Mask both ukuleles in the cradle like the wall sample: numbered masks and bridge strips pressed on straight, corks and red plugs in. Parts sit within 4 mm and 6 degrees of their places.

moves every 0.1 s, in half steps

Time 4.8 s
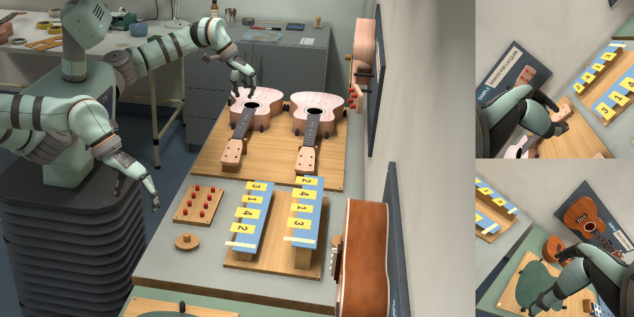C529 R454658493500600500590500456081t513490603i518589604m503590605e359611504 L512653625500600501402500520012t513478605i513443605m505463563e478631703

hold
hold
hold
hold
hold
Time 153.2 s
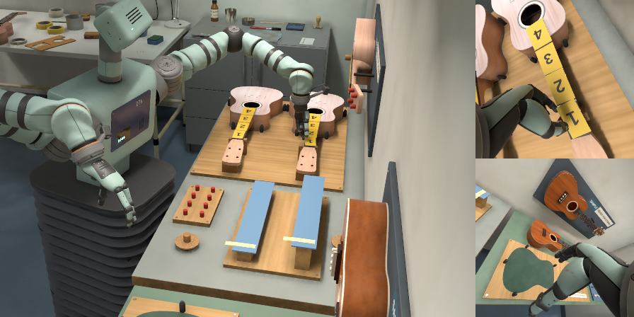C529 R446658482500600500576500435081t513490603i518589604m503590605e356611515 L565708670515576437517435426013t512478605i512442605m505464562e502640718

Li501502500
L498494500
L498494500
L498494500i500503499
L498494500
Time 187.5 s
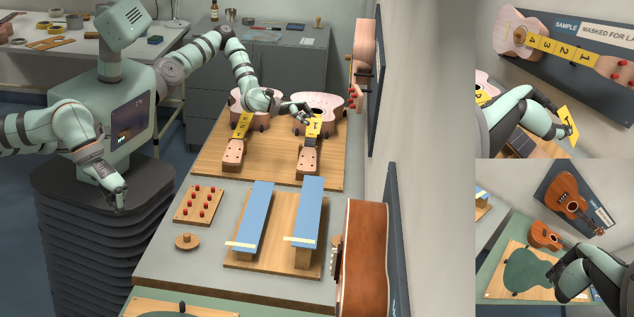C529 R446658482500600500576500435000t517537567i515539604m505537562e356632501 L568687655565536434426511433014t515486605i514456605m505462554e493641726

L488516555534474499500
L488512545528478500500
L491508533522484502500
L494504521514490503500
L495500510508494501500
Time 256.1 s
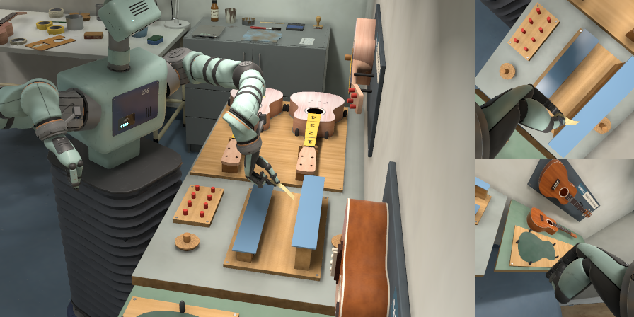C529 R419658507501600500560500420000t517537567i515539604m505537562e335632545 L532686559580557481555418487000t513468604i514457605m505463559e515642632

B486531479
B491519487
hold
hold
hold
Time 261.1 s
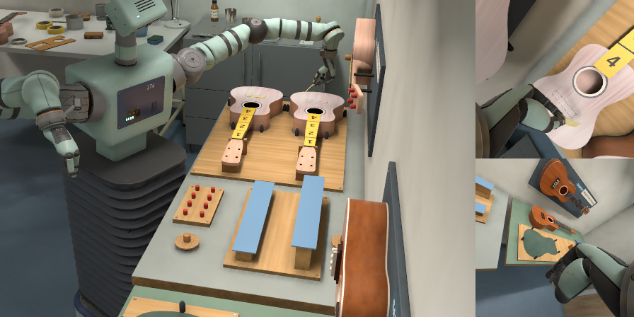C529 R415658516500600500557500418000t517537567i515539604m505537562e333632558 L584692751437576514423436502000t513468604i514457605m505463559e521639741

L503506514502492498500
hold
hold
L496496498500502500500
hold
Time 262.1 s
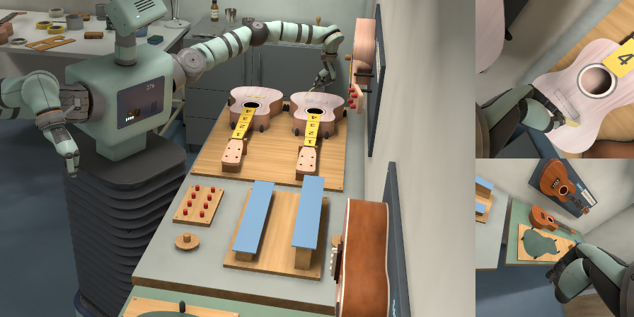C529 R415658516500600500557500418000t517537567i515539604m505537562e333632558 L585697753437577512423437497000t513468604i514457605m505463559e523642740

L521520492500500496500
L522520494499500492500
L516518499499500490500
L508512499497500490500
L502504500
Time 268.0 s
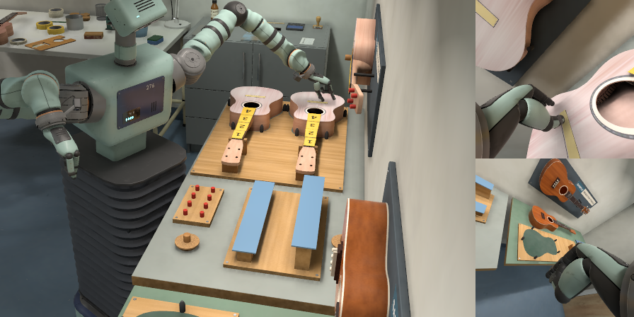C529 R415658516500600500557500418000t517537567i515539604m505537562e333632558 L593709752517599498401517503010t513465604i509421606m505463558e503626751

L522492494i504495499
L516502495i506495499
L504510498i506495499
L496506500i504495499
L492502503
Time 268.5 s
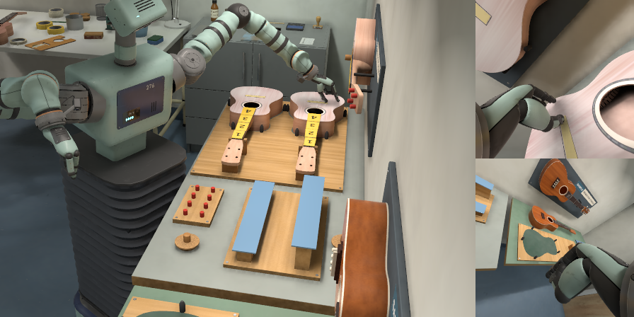C529 R415658515500600500557500418000t517537567i515539604m505537562e333632558 L595710751517599498402517503011t513464603i516419606m505463558e506628750

L482500503
L472500506
L468498507
L466498507
L466498507
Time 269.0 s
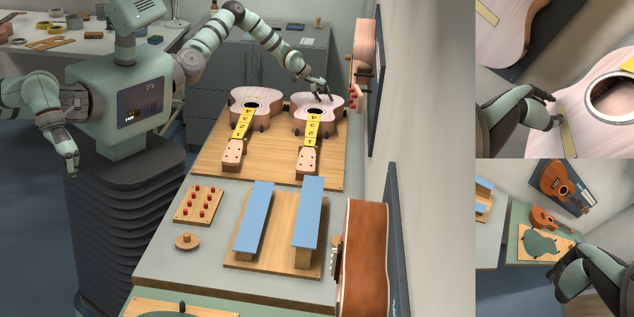C529 R415658516500600500557500418000t517537567i515539604m505537562e333632558 L588710752517598498402517503010t513463602i517416606m505463558e501626753

L466500507498500500500
L466500507
L466498507
L466498507
L470496506
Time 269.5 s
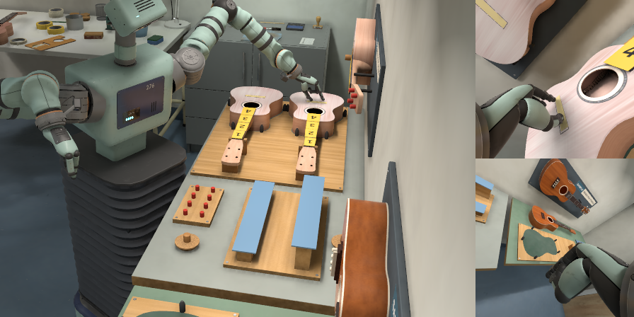C529 R415658515500600500557500418000t517537567i515539604m505537562e333632558 L581710753517598497402518503010t514462602i517416606m505463558e494624756

L480486504
L492472501
L498448494
L497426486i501498499
L495416482
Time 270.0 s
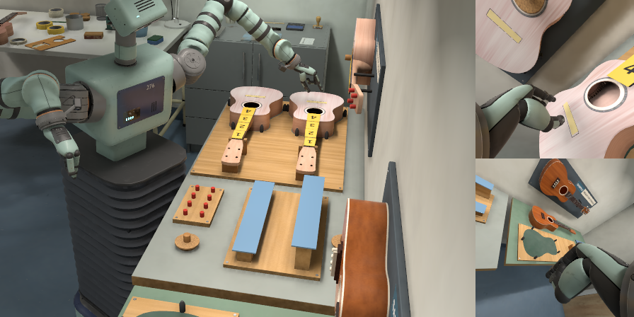C529 R415658516500600500557500418000t517537567i515539604m505537562e333632558 L578698752517598497402517503013t513465603i517417606m505463558e490617753

L494418480
L495438484
L497462490i500496499
L500482498
Li500497499
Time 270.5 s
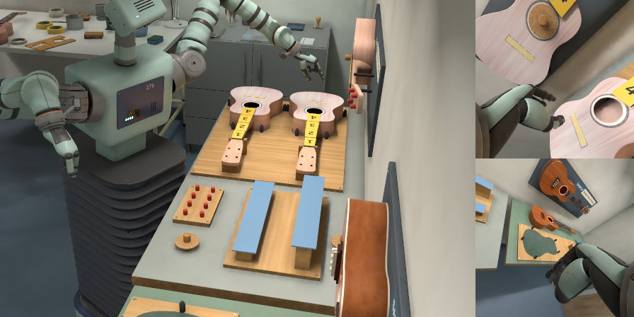C529 R415658515500600500557500418000t517537567i515539604m505537562e333632558 L577686749517598497402517503013t513465603i518415606m505463558e486608747

L498498502i500500499
Li500501500
hold
Lt500505501i500499500m500500503
Lt499518503i501498499m499499518
Lt500532502i502497499m499483538
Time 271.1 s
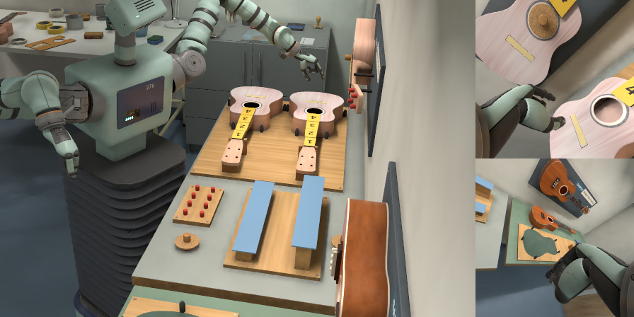C529 R415658515500600500557500418000t517537567i515539604m505537562e333632558 L577686749517598497402517503019t513471605i518414605m505464564e486608748

Lt500535500m500456541
Lt501526498i502497500m501448527
Lt500517497
Lt500509498
hold
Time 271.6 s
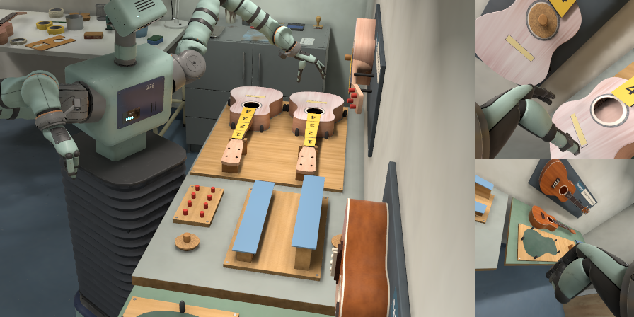C529 R415658515500600500557500418000t517537567i515539604m505537562e333632558 L577687749517598497402517503081t513509604i520410604m505412605e486608748

hold
B499500500
B490500500
B475500500
B462500501
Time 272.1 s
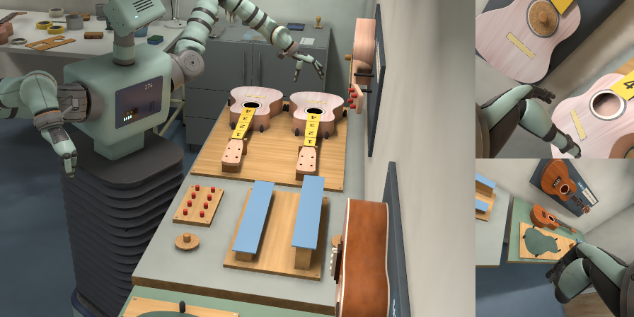C529 R411659519500600501557501418000t517537567i515539604m505537562e329632561 L573687752516599498401516503081t513510603i520411604m505411605e482608751

B457500501
B461500500
B473500500
hold
hold
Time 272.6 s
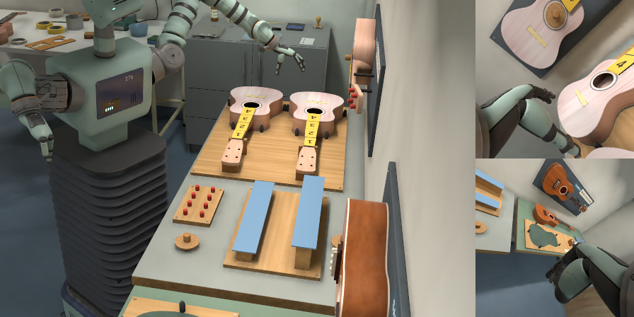C529 R397657531501600500557499418000t517537567i515539604m505537562e317632571 L559686765518598497402518502081t513510603i520411604m505411605e470608762

hold
hold
hold
hold
hold
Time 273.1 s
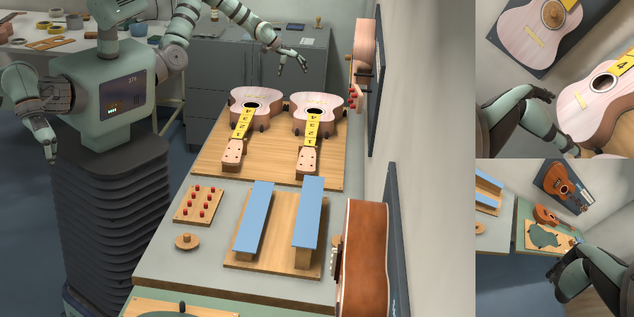C529 R398657530501600500557499418000t517537567i515539604m505537562e317632572 L560686764518598497402518502081t513510603i520411604m505411605e469608762

hold
hold
hold
hold
L498498496498500498500
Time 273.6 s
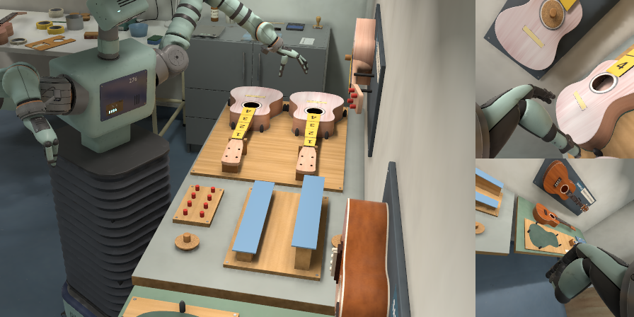C529 R399658529500600500557500418000t517537567i515539604m505537562e317632571 L561687763517598497402517502081t513510603i520411604m505411605e470608762

L505506482492500495500
L513516461483502493500
L521522438479502492500
L525524418473502490500
L526524398469502488500
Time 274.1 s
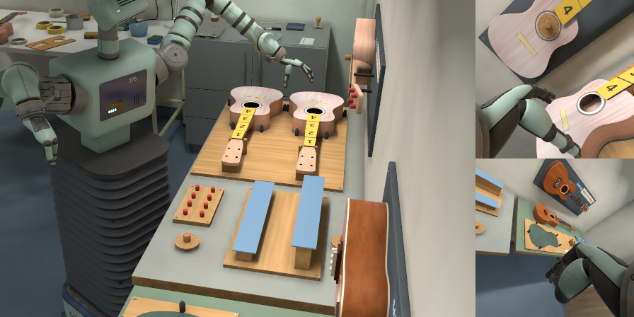C529 R399658529500600500557500418000t517537567i515539604m505537562e317632571 L567692746524595478403525500081t513510603i520411604m505411605e473615766

L524520376467502489500e534556521
L520514356467502493500e543562515
L513508338470504498500e552560504
L498498326472508504500e559550491
L481486317481512508500e566540477
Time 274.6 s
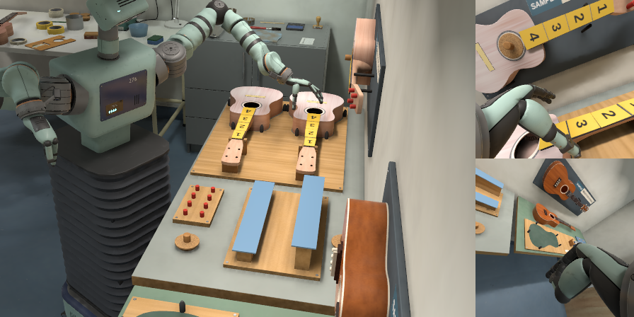C529 R399658529500600500557500418000t517537567i515539604m505537562e317632571 L570695707525585454404526496081t513510603i520411604m505411605e486630767

L461474315489516511500e569528464
L437466323497522512500e566514452
L417458340507528511500e560496445
L403456363517532511500e551484438
L393456388525536508500e541466436
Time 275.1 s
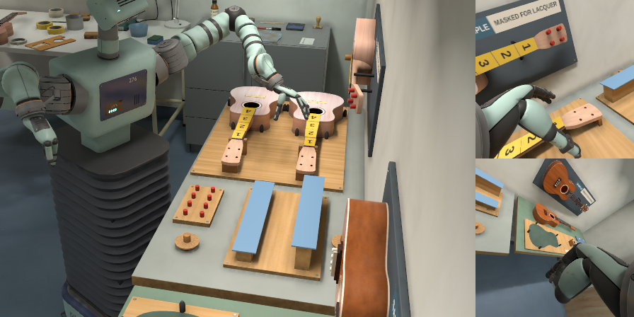C529 R399658529500600500557500418000t517537567i515539604m505537562e317632571 L548686659503590456403514522081t513510603i520411604m505411605e503632754

L391458419532536503500e529456439
L397460446534534499500e516450447
L407466469534530497500e506448453
L419470489534526495500e499450460
L434474499532522495500e495454468
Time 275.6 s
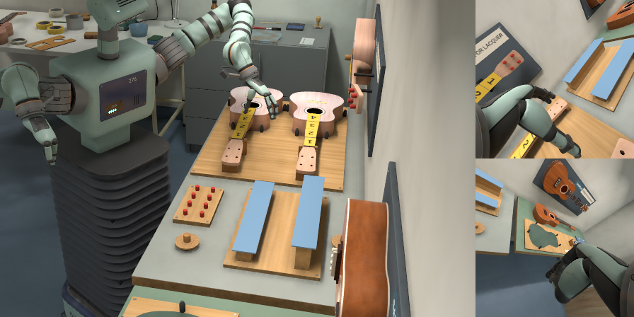C529 R399658529500600500557500418000t517537567i515539604m505537562e317632571 L525679649497599485413505549081t513510603i520411604m505411605e507618740

L452480506526518496500e492464477
L467484509518512497500e491472485
L481490508510508497500
L492494505
L498498502502500500500
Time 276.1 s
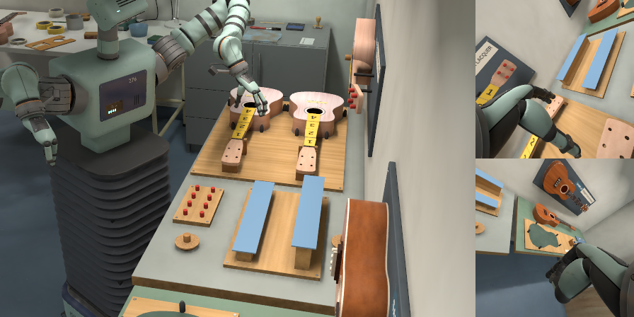C529 R399658529500600500557500418000t517537567i515539604m505537562e317632571 L517676651500600500419500558081t513510603i520411604m505411605e505612737

L500498502
hold
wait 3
L500498504
hold
hold
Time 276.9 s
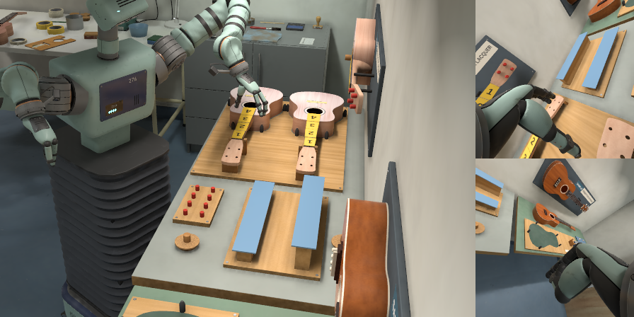C529 R399658529500600500557500418000t517537567i515539604m505537562e317632571 L517676651500600500419500558081t513510603i520411604m505411605e505612737

hold
Le508514503
Le514526505
Le519534507
Le519536507
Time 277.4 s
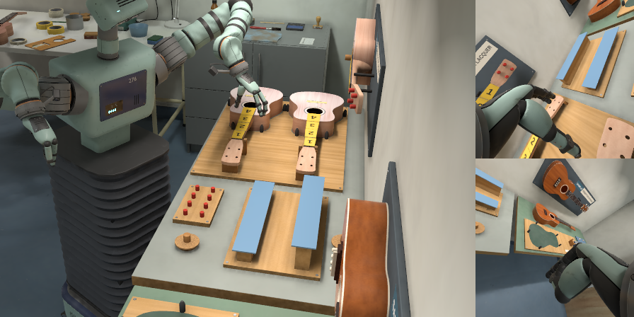C529 R399658529501600500557500418000t517537567i515539604m505537562e317632571 L517676651500600500419500558081t513510603i520411604m505411605e508617738

Le516534505
Le514532503
Le514530503
Lt500499500i500504501m500502500e512526501
L493500493t500493501i500510501m500507500
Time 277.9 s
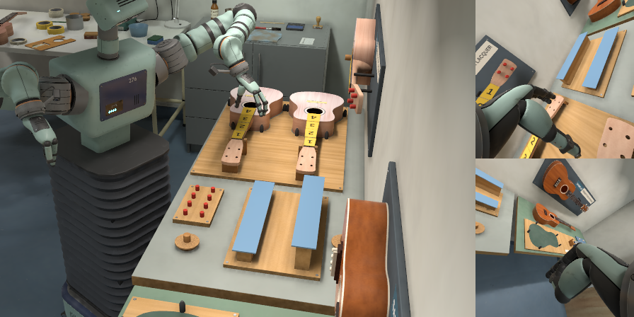C529 R399658529500600500557500418000t517537567i515539604m505537562e317632571 L517676651500600500418500558081t513509603i520413605m505412605e512625738

L488502481t500488501i500514501m500512500e516506473
L480506457t500485501i500512500m500512500e526502446
L473512434t500487500i500511500m500512500
L465516417t500489500i500505500m500511500
L460520409t500494500i500505500m500505500
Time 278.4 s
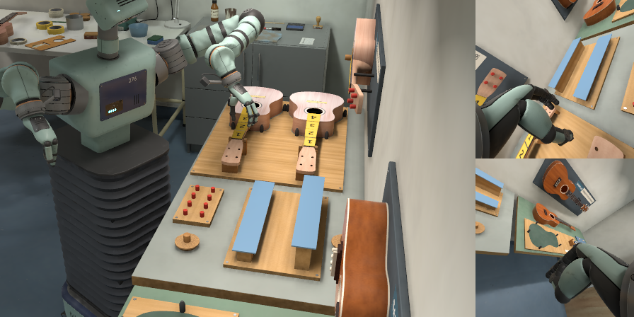C529 R399658529500600500557500418000t517537567i515539604m505537562e317632571 L510680634500600501418499558048t513491605i520430605m505430605e518625720

L458520405t500499500i499500500
L456518405t500493500i499505500m500503500
L458518407t499500500i500501500m500501500
L458518407t500493499i500504499m500504499
L460518405t500502500i501500500m500501500
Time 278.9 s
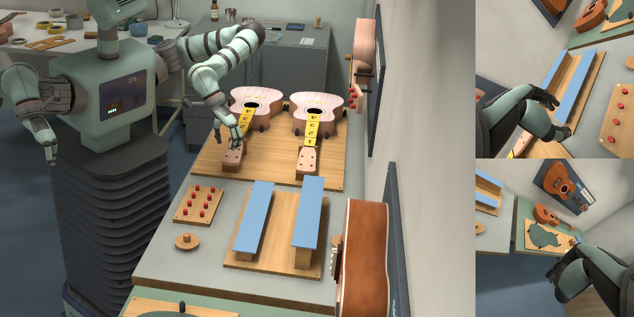C529 R399658529500600500557500418000t517537567i515539604m505537562e317632571 L500686610500600501418499558041t513487604i520433605m505432605e517626688

L460518405t500502500
L460520407496502500500i500499500
L460520407
L460518407
L460518405
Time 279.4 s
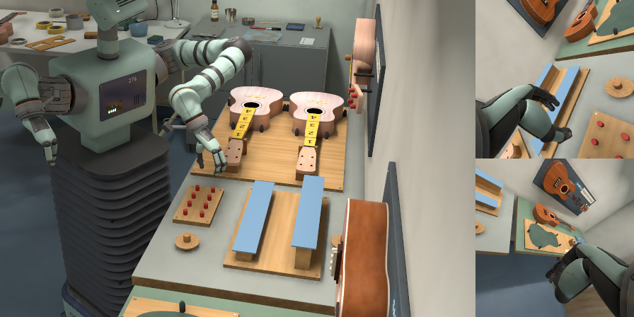C529 R399658529500600500557500418000t517537567i515539604m505537562e317632571 L487692581500600501419499558043t512488604i520433605m505433605e507632661

L460518405
L460518407
L462518407
L462520407
L470536426
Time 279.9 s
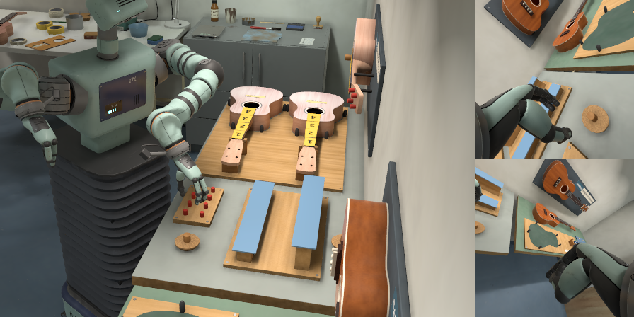C529 R399658529500600500557500418000t517537567i515539604m505537562e317632571 L476699555499600501419499558043t512488604i520433605m505433605e486643640

L480556449
L490570475
L500574494
L504560502
L502538504
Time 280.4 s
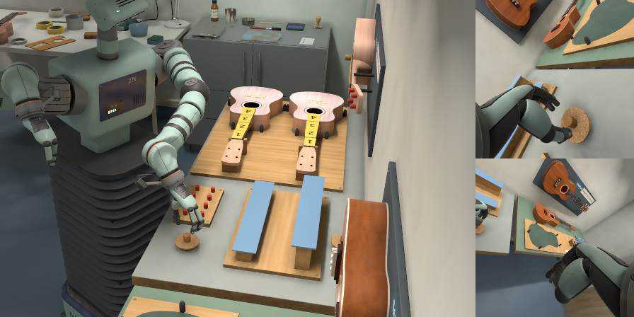C529 R399658529500600500557500418000t517537567i515539604m505537562e317632571 L474717550499600500419500558043t512488604i520433605m505433605e475657635

L500518504
hold
hold
hold
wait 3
L500494504
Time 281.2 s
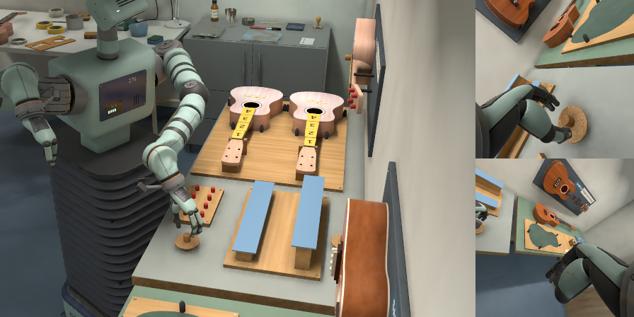C529 R399658529500600500557500418000t517537567i515539604m505537562e317632571 L474719550500600500419500559043t512488604i520433605m505433605e475658635

hold
L500496506
hold
hold
L500502504t500495500i500504500m500504500
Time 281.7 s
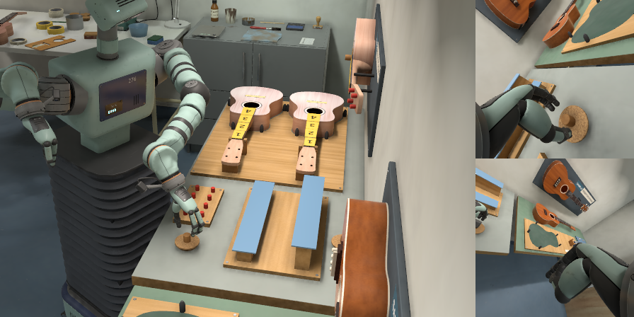C529 R399658529500600500557500418000t517537567i515539604m505537562e317632571 L475719550500600500419500559043t512488604i520433605m505433605e475658635

L498510504i500505500m500505500
L498520504t500495500m500505500
L500526504t500495500i500504500m500505500
L500522504t500496500i500504500m500505500
L498514504t500496500i500504500m500505500
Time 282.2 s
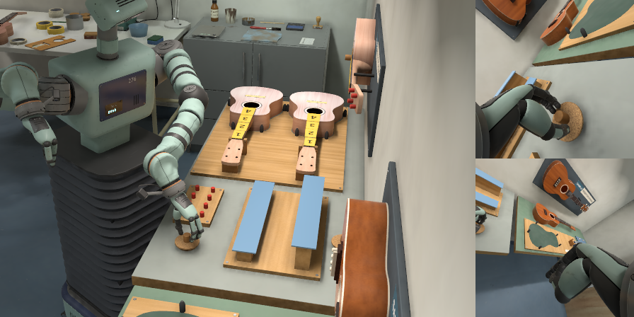C529 R399658529500600500557500418000t517537567i515539604m505537562e317632571 L474725550500600500419500558029t513482605i520440605m505440605e474662635

L500506504t500496500i500504500m500505500
Lt500496500i500504500m500505500
Lt500495500i500504500m500505500
Lt500495500i500504500m500505500
Lt500495500i500504500m500505500
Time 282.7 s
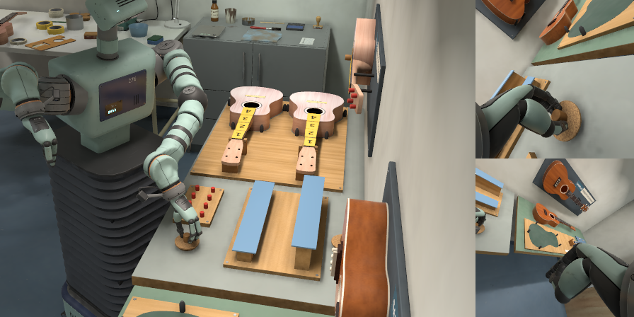C529 R399658529500600500557500418000t517537567i515539604m505537562e317632571 L474726550500600500419500559017t513476605i520446605m505448606e473663635

Lt500500499i500504500m500501500
Lt500500499m500500499
L498494504t500492498i500502499m500504498
L498484504t501485496i499503498m500507497
L500468504e502478498
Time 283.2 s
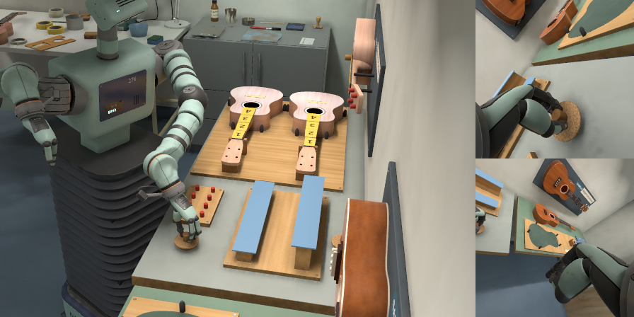C529 R399658529500600500557500418000t517537567i515539604m505537562e317632571 L474725550500600500419500558013t513474604i520448605m505449605e474662635

L500444504t501488497i499504499
L498418504i499505499
L498400506i499506499
L501394510t501488496i499506498
L502398526t501486496i499507498m500508497
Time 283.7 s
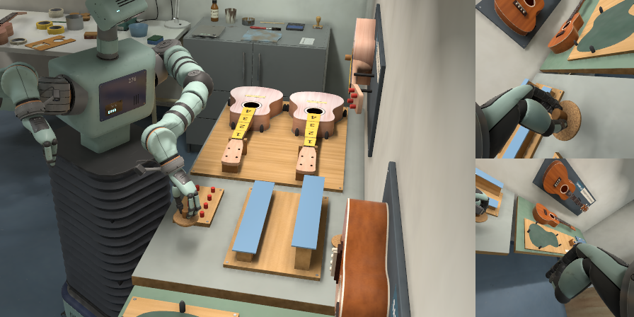C529 R399658529500600500557500418000t517537567i515539604m505537562e317632571 L474706550500600499419500559013t513474604i520447605m505449605e478649636

L508412546t501484495e542436527
L524444570i499507498
L538474591502498500500
L548492598m499509496
L554498598502496502500
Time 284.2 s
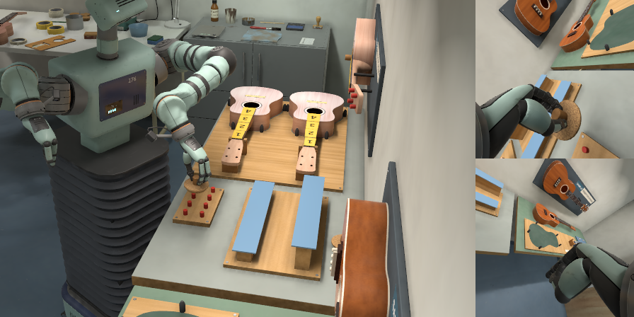C529 R399658529501600500557500418000t517537567i515539604m505537562e317632571 L482690569500600499419501558012t513473604i520447605m506449605e497635650

L556500596
L556500596502496500500
L556500596
L556500596
L556500596502496502500
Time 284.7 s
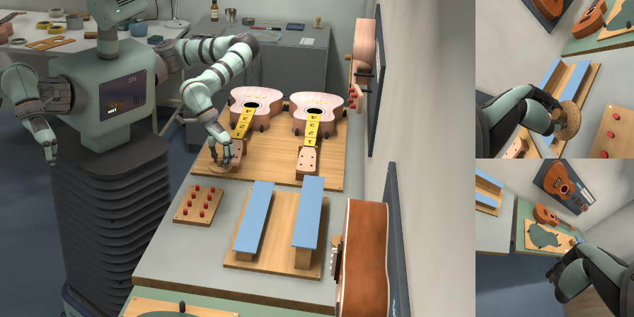C529 R399658529501600500557500418000t517537567i515539604m505537562e317632572 L497690594500600499417501556012t513473604i520447605m505449605e514632673

L556500596
L556502596502496500500
L558502596
L558500596502496500500
L556500596
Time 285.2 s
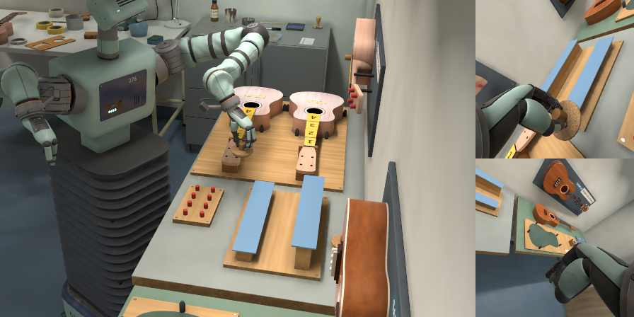C529 R399658529501600500557500418000t517537567i515539604m505537562e317632572 L513690620500600499416501553012t513473604i520447605m505449605e521632701

L556500596
L556500594502496500500
L554498594
L554498594500496500500
L556500594
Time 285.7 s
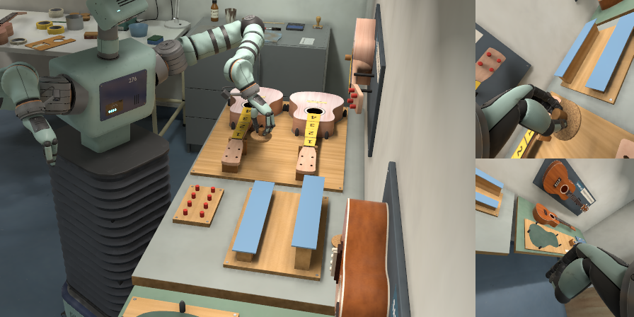C529 R399658529501600500557500418000t517537567i515539604m505537562e317632572 L528691645500600499414501551012t513473604i520447605m505449605e518633731

L556500592
L554500592502496500500
L554500594
L554500592
L554500592500496500500
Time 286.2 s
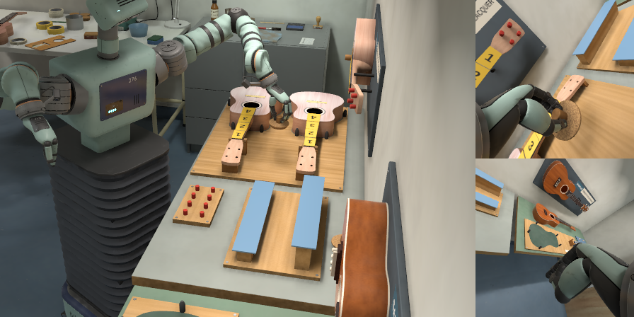C529 R399658529500600500557500418000t517537567i515539604m505537562e317632571 L542691668500600500413500549012t513473604i520447605m505449605e505632753

L554500592
L551500586
L530498554502498500500i498508497
L510498519
hold
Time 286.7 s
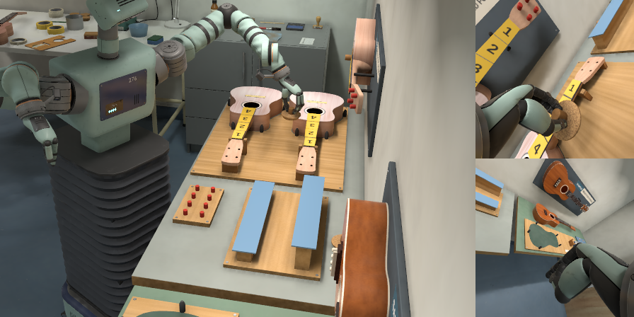C529 R399658529500600500557500418000t517537567i515539604m505537562e317632571 L554692687500600500412500547012t513473604i520447605m505449605e497631761

hold
hold
hold
L496496500
L496498498
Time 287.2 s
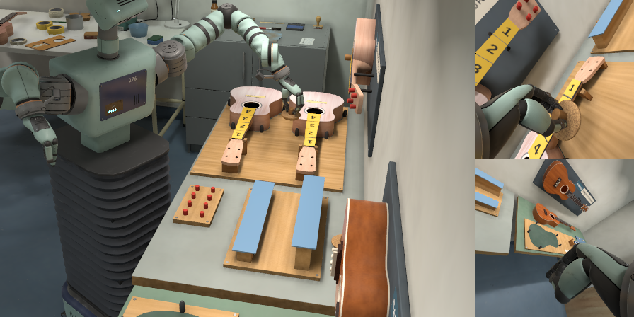C529 R399658529500600500557500418000t517537567i515539604m505537562e317632571 L554692687500600500412500547012t513473604i520447605m505449605e497631760

hold
hold
L498496500
hold
L510498521
L533500560498498500500
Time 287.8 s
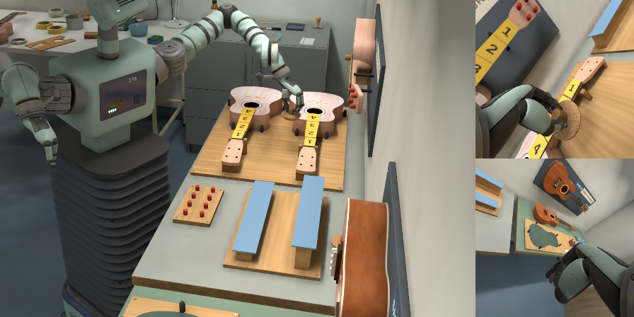C529 R399658529500600500557500418000t517537567i515539604m505537562e317632571 L555692688500600500412500547012t513473604i520447605m505449605e496631761

L549500586e476504520
L554500594500498500500
L556500594
L556500594502496498500
L554498592502496498500i499509497m500505498
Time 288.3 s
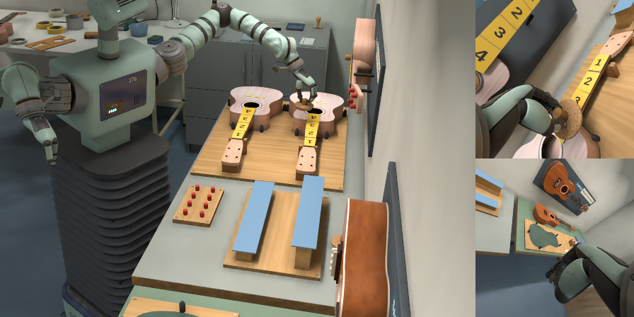C529 R399658529500600500557500418000t517537567i515539604m505537562e317632571 L568693710499600499411500546011t513473604i520447605m505452604e491631765

L552500592
L547512580500498498500
L535534561
L519544537502498500500
L507536515
